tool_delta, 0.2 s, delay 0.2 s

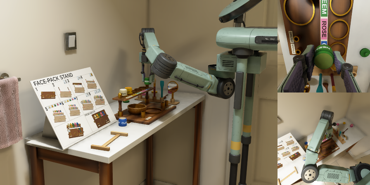R 50 354 1926, 0 100 1, -88 0 48, 38. Base. Camera 1324, 0 22 98, 100 0 0

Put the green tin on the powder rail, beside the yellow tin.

R586530507500501500492 B500500500
